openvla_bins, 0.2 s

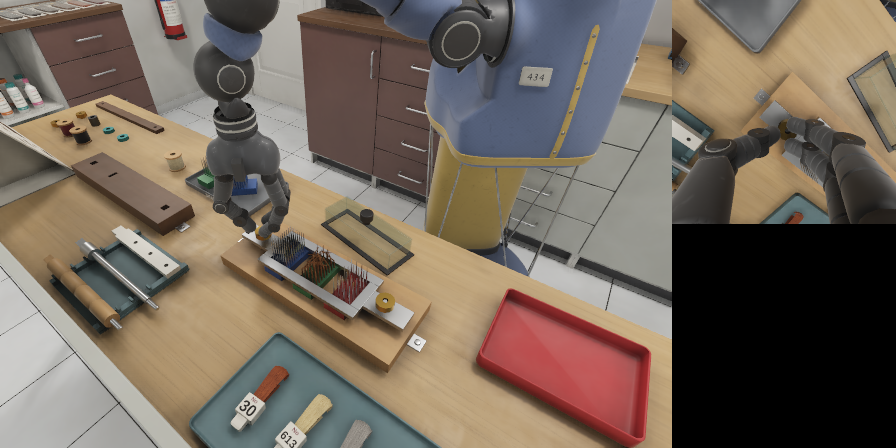R -139 -3 656, 3 75 66, 100 -4 0, 6, tips 0 -16 176, 15 13 177, -15 12 177. Base. Camera 512, -1 -75 -66

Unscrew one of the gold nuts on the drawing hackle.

129 129 127 126 71 78 29 128 128 128 128 129 128 128 129 128 128 128 128
